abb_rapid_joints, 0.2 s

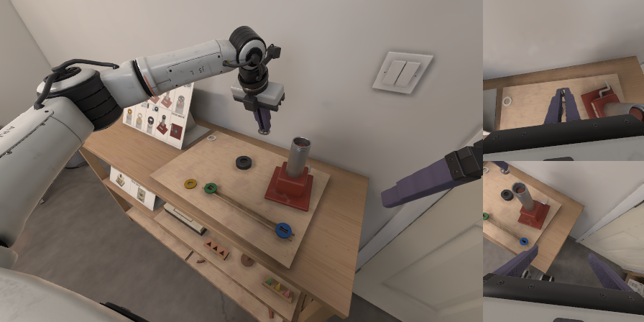R joints 101 52 -64 128 -84 104 66, 399 -189 241, 38 7 -92, 17 -98 0, 128. L joints 96 29 -84 76 -102 78 36, 658 141 165, 45 -10 -89, -22 -98 0, 9. Torso joints 344. Base. Head 21 41. Camera 149 30 461, 71 27 -65, 35 -94 0
T_ROB_R: MoveAbsJ [101.2,52.3,-63.7,127.6,-83.8,104.1,65.6], vmax, fine, tool0;
T_ROB_R: g_MoveTo 128.0;
T_ROB_L: MoveAbsJ [96.5,28.6,-84.3,75.9,-102.5,77.6,35.6], vmax, fine, tool0;
T_ROB_L: g_MoveTo 8.6;
Set_torso [343.8];
Set_base [0.0,0.0,0.0];
Set_head [20.6,40.8];

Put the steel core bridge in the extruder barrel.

T_ROB_L: MoveAbsJ [99.7,26.1,-83.2,79.1,-101.3,82.0,40.9], vmax, fine, tool0;
T_ROB_L: g_MoveTo 0.0;
Set_base [-0.2,0.0,0.0];
Set_head [20.7,40.9];
